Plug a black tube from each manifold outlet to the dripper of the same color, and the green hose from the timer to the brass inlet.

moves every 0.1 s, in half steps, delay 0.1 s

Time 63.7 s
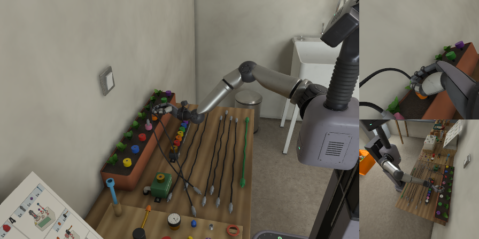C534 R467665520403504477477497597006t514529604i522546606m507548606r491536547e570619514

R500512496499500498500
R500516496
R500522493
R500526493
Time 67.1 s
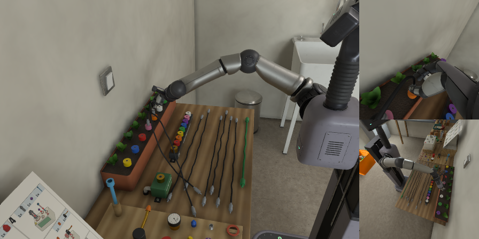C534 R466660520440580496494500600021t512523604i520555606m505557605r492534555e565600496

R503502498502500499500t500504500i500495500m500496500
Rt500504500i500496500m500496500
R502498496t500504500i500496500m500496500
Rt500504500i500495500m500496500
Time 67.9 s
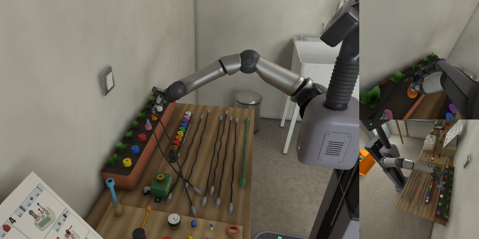C534 R466660520440580497494500600002t513531605i520545606m505546605r492534555e565600496

Ri499494498m500495500
Rt499506498i498496499m500499499
Rt500513496i497493498m500495498r500500499
Rt500518493i496490496m499493496r500500497
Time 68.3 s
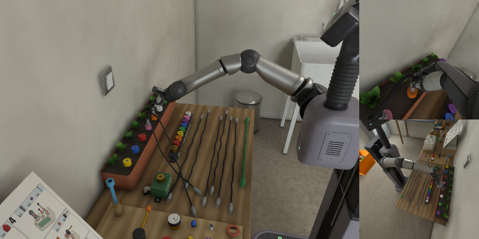C534 R466660520440580497494500600000t513531606i521544606m505544606r492534555e565600496

Rt501520493i497489496m499492496
hold
Rr500500498
R499506498t500518493i496491496r500500498
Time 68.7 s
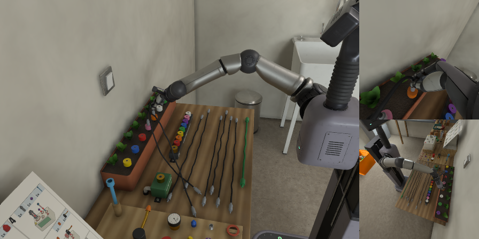C534 R466660520440580497494500600000t514532606i522543606m505543605r492534552e565600496

R499512498t499513496i497493498m500496498r500500498
R501520497r500501498
R501526497r500501499
R498528497i497494498
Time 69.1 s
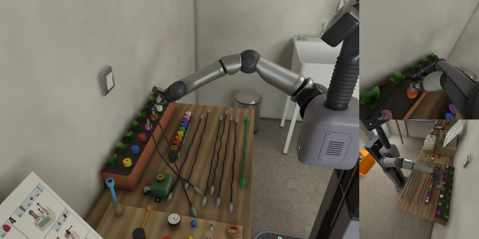C534 R467661520439579497494499600000t514531606i522543606m505543605r492535550e565601496

Rr500500501
hold
hold
hold
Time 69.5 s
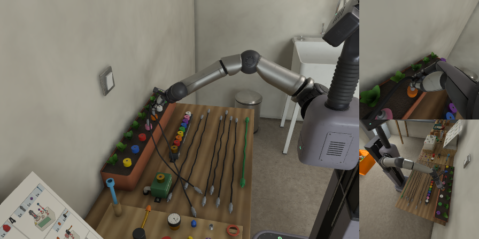C534 R467661520439579497494499600000t514532606i521543606m505544605r492535550e565601496

hold
hold
hold
R497528502
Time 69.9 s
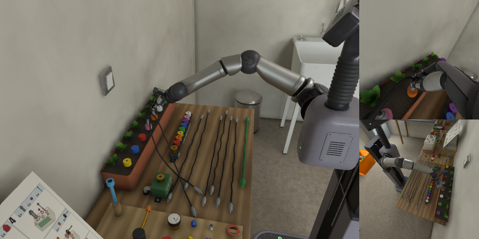C534 R467661520439579497494499600000t514532606i521543606m505544605r492535551e565601496

R498532504
R498536504
R497534502
hold
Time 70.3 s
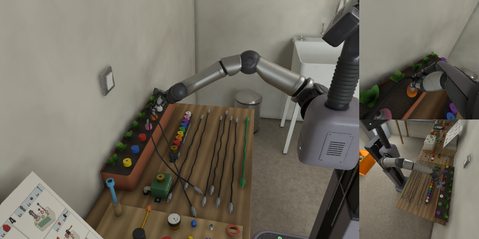C534 R467662520439579497494499600000t514532606i521543606m505544605r492535551e565601496

hold
R496524500
R496516500
R496514500
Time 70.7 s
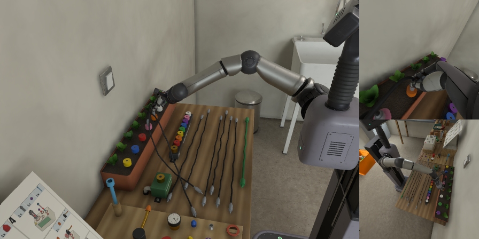C534 R467662520439579497494499600000t514532606i521543606m505544605r492535551e565601496

hold
hold
hold
R497514499
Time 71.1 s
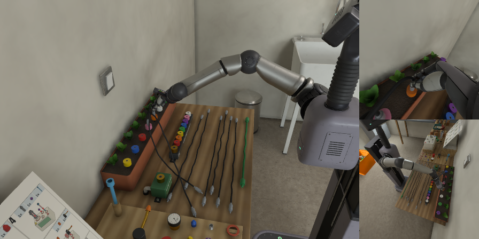C534 R467662520439579497494499600000t514532606i521543606m505544605r492535551e565601496

R501504497t499510496i498495498m500497498r500500501
R501496495t499502498i499503500m500504499r500499503
R504492495t499494499i500512501m500510500r500499504
R504492495t499492499i499513500m500512501r500499504
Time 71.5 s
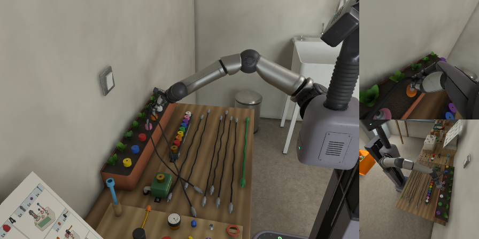C534 R467661520440580497494500600004t513530605i520545606m506548605r492534553e566600496

R511486496t499491499i499512498
R518478499501500502500t500495500i500507498m500504500
R529478499507504512500i500503499
R541484498514510524500
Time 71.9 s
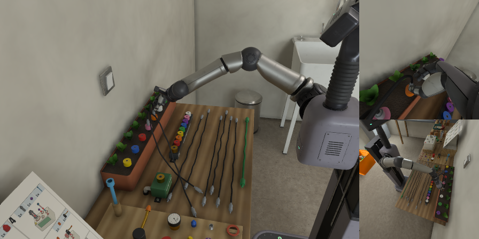C534 R469659520439579498494499600022t513522605i520557605m506556605r492534556e568597496

R557488498523516538500
R573490500530516545500
R594496513532504549500
R609502525533486543500
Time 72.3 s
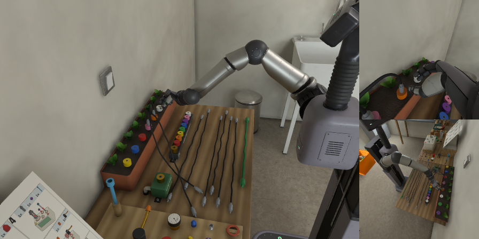C534 R480657521423563514504483598022t513522605i520556605m506556605r492534556e571588491

R615508536529464529500
R613514539529450513500
R605518539526442496500
R598520539526440484500
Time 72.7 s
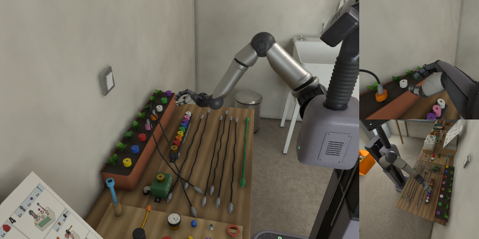C534 R498659528414552505484465593022t513522605i520556605m506556605r492534556e580584501

R592520540527440475500
R589520539527442467500
R589522539527444463500
R588522541527446460500e578486532
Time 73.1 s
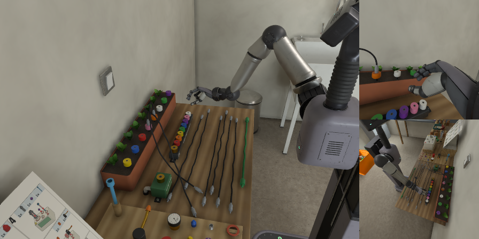C534 R514662534426565486450459576022t513522605i520556605m506556605r492534556e594582511

R587524539530450456500e570488523
R585526540530454454500e556486511
R585530540533458450500e524484493
R582534539532462448500e496484479
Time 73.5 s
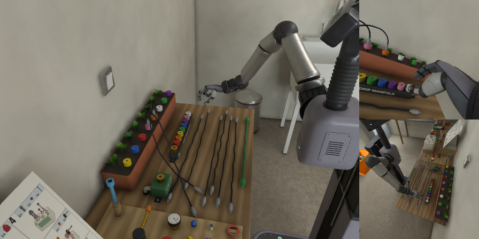C534 R529668541449584481422465552022t513522605i520556605m506556605r492534556e604580513

R581544537532466445500
R576552533531470444500
R570562530529476447500
R558562526526480454500
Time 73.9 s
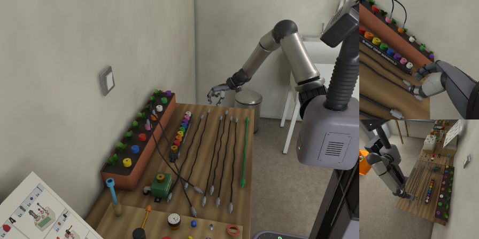C534 R543676548480598491406484532022t513522605i520556605m506556605r492534556e599579509

R545556520521486462500
R533542513516490472500
R520526506510496482500
hold
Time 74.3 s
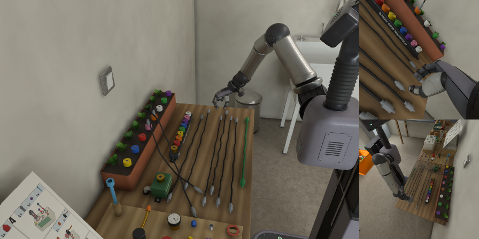C534 R550685551499600500403499524022t513522605i520556605m506556605r492534556e592581508

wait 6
R499500498
hold
hold
hold
R497510490
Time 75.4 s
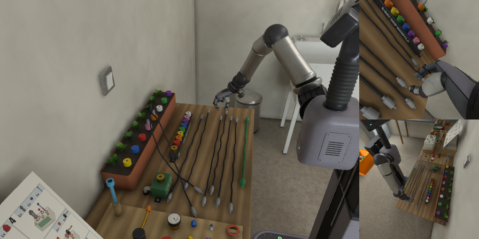C534 R550685551500600501403500524022t513522605i520556605m506556605r492534556e592581508

R491524482
R488540477
R487548475503500501500
R491546482
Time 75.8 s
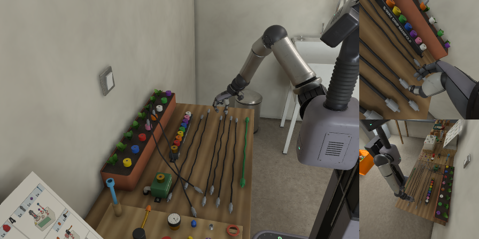C534 R549690549500600501403500524022t513522605i520556605m506556605r492534556e590584510

R494536487
R497522495
R496512498
R497508499
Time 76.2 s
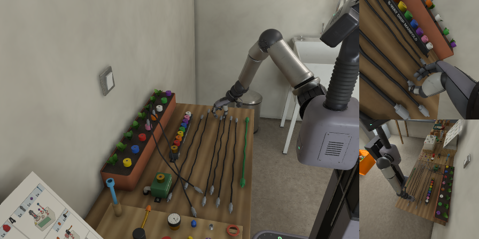C534 R548696547500600502403500524022t513522605i520556605m506556605r492534556e588587512

R499508498
R503508498
R505508497
hold
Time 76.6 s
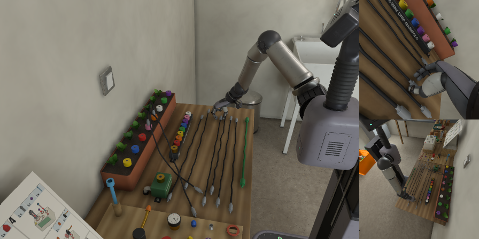C534 R547697547500600502403500524022t513522605i520556605m506556605r492534556e587588512

hold
hold
hold
Rt500506500i500496500m500495500
hold
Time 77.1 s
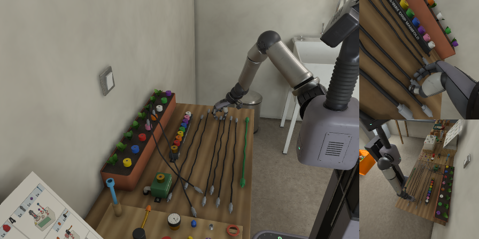C534 R548697547500600502403500524019t513523605i520555605m506555605r492534556e587588512

Ri500496500m500495500
Rt500506500i500495500m500495500
Rt500507500m500495500
Rt500507499i500495500
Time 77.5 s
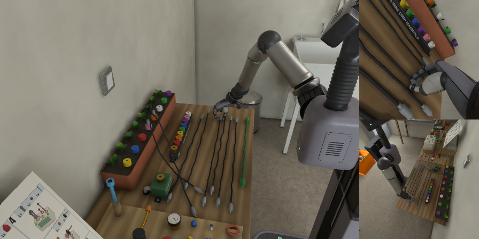C534 R548697547500600502403500524010t512526606i520549605m506549606r492534556e587588512

Rt500503499i500495500m500500499
Ri500495500
Rt501510497i500498499m499495498
Rt502519494i499496497m499491497r500500498
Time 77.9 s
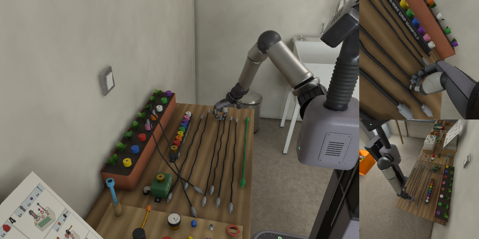C534 R548697547500600502403500524008t512527605i520546606m505549605r492534556e587588512

Rt503526490i498492495m499489495
Rt503526490i498490496m499488495r500500497
hold
Rr500500498
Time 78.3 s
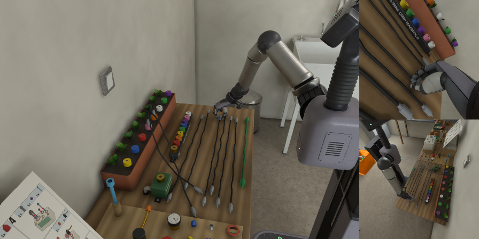C534 R548697547500600502403500524006t513529605i521547605m504549606r492534553e587588512

Rm500488494r500500498
hold
R500490500r500500498
R497470502
R489436504496500505500r500501498
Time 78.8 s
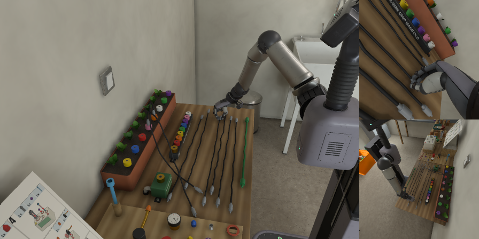C534 R548696547500600502403500524006t513529605i521547605m505548606r492534550e588587512

R480400510490500511500
R471386518480500521500
R464392526467500534500r500501498
R461414528459502544500
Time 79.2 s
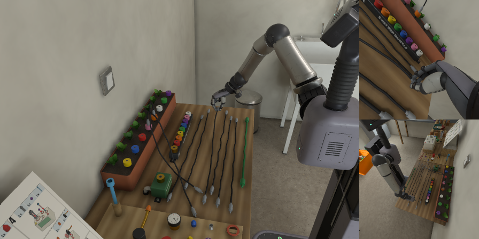C534 R543680549489599493403492525006t513529605i521547605m505548606r492535548e595581510

R460432531453504550500
R457444529451508551500
R454452525451510551500
R446456519453514550500e535552558
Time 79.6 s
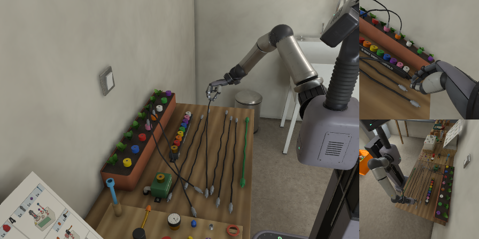C534 R535669554462587468410473533006t513529605i521547605m505548606r492535547e601586519

R440460513453518550500
R433462505453522550500
R426466498454528547500
R417468490454532544500
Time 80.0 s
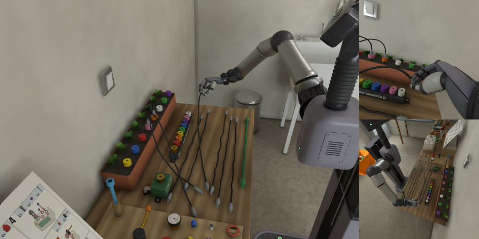C534 R523662555436562454424461552006t513529605i521547605m505549606r492535547e606595527

R409470480457536540500
R403474475457540538500
R399476468457542533500
R396480463459544529500
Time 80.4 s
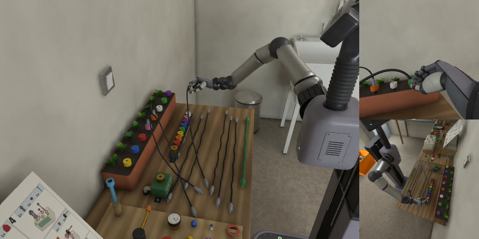C534 R507657552416533458447462576006t513529605i521547605m505549606r492535547e604603530

R394486459459548525500
R392492453461550521500
R390498450462552518500
R395512449464548515500
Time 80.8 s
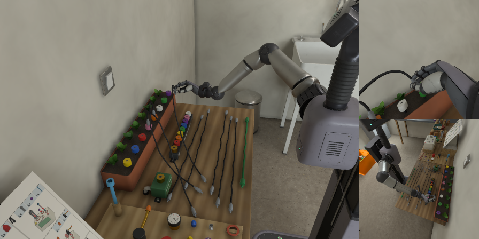C534 R488654546403513478475475594006t513529605i521547605m505549606r492535547e590606525

R407528454465538512500
R428540462470526511500
R454542474477514512500
R475534485485506509500
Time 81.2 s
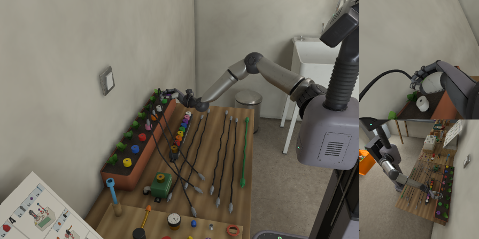C534 R474659540400504493493491599006t513529605i521547605m505549606r492535547e575614517

R490518492
R497506495
hold
hold
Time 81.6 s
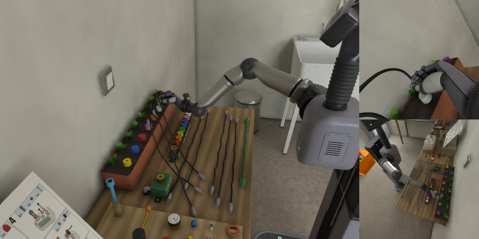C534 R473662539400501494494495600006t513529605i521547605m505549606r492535547e573617516

hold
hold
hold
R503496498
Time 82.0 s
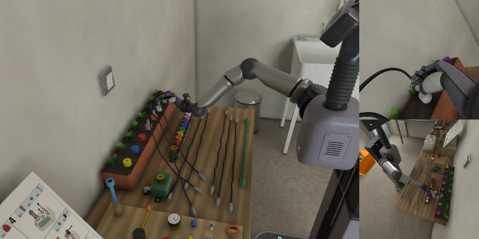C534 R472662539400502494494495600006t513529605i521547605m505549606r492535547e573617516

hold
hold
hold
hold
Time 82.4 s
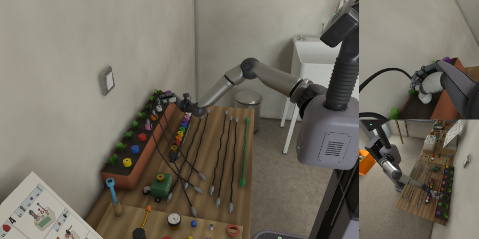C534 R473662539400502494494495600006t513529605i521547605m505549606r492535547e573617516

hold
hold
hold
hold
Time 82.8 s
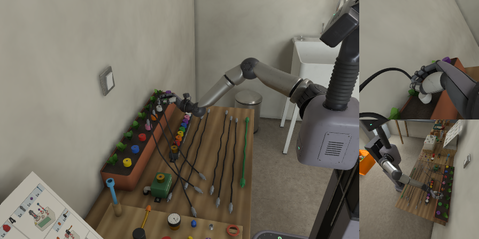C534 R473662539400502494494495600006t513529605i521547605m505549606r492535547e573617516

hold
R499500498498500497500
R499502498496500493500
R499504498496500493500
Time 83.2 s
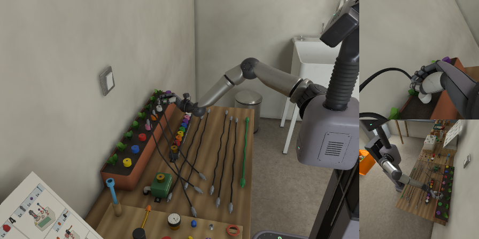C534 R472662540400503494494496600006t513529605i521547605m505549606r492535547e573616516

R499506498
R501508497
R501508497
R501510497
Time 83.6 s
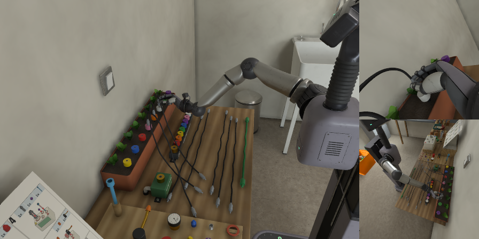C534 R472664540400505494494497600006t513529605i521547605m505549606r492535547e573617516

R501510497
R501514495
R500516493
R499514494499500498500
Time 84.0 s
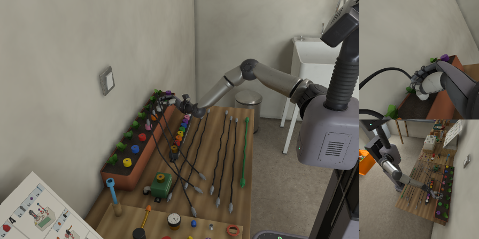C534 R472665539400504494494497600006t513530605i521547605m505549606r492535547e572618516

R500512496
hold
hold
hold
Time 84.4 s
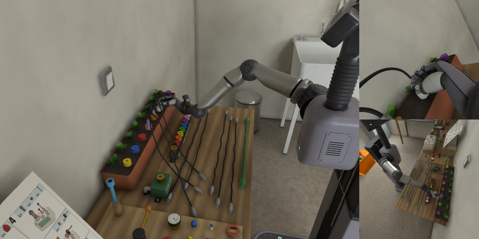C534 R472665539400504494494497600006t513530605i521547605m505549606r492535547e572618516

R500514496
R499518494
R499522491
R499526491
R499530491
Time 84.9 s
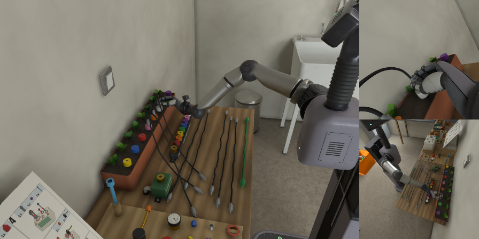C534 R472666539400503494494497600006t514531605i522548606m505550606r492535547e572619515

R497532490
R497532490
R498528492
R497514495
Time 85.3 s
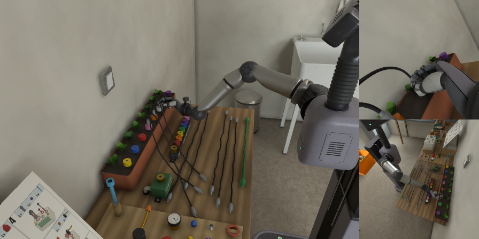C534 R473667539400503495495496600006t515532605i522549606m505551607r492535547e571620515

R498506497
R497500499
R498494501
R498492501
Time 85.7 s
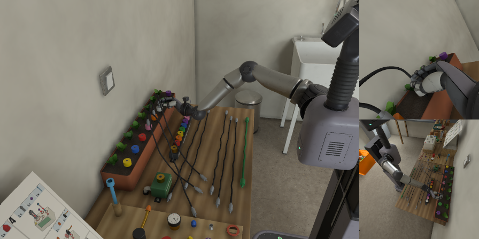C534 R473667539400504494494497600005t514532605i522549606m505551607r492535547e572619515

R500492500
R499492498
hold
hold
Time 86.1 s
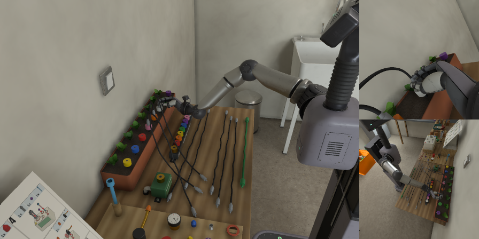C534 R473667539400505494494498600005t513531605i521548606m505550606r492535547e572618516

R501494497t502521491i497491496m500488494
R502494499t501509496i498497498m500495497r500499503
R504494500t500496499i500505499m500503498r500499504
R507494500t500492500i500508500m500506499r500497506
R518496499t500492500i500508501m500506500r500499505
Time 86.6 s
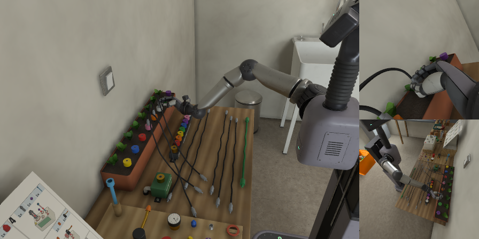C534 R473666539400505494494497600013t513527604i521552605m505553605r492534551e573618516

R528494500i499505500r500500504
R548478502506496499500t500498500i499501500m500501500
R566458505514490496500
R585444514525480492500
